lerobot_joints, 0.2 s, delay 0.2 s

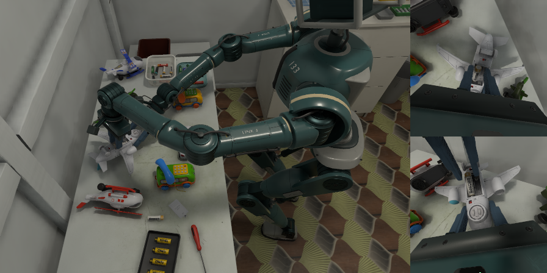R joints 79 -12 -99 43 -91 19 -8, 622 230 794, 47 71 -53, 86 -51 8, 46. L joints 89 30 -83 52 -103 88 82, 645 290 844, 15 9 -98, 86 -50 9, 24. Torso joints 258. Base. Camera 216 783 1614, 15 -60 -79, -97 -24 0
{"right_j1.pos": 78.8, "right_j2.pos": -11.7, "right_j3.pos": -99.5, "right_j4.pos": 42.8, "right_j5.pos": -90.6, "right_j6.pos": 19.2, "right_j7.pos": -7.7, "right_grip.pos": 42, "left_j1.pos": 88.7, "left_j2.pos": 29.9, "left_j3.pos": -83.3, "left_j4.pos": 52.4, "left_j5.pos": -102.8, "left_j6.pos": 87.8, "left_j7.pos": 82.3, "left_grip.pos": 22, "t1.pos": 258.5, "forward.pos": 0.0, "left.pos": 0.0, "turn_left.pos": 0.0}

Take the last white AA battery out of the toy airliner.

{"right_j1.pos": 78.9, "right_j2.pos": -11.7, "right_j3.pos": -99.5, "right_j4.pos": 42.9, "right_j5.pos": -90.6, "right_j6.pos": 19.2, "right_j7.pos": -7.6, "right_grip.pos": 33, "left_j1.pos": 88.0, "left_j2.pos": 30.1, "left_j3.pos": -83.4, "left_j4.pos": 52.7, "left_j5.pos": -103.2, "left_j6.pos": 86.8, "left_j7.pos": 82.5, "left_grip.pos": 22, "t1.pos": 258.5, "forward.pos": 0.0, "left.pos": 0.1, "turn_left.pos": 0.0}
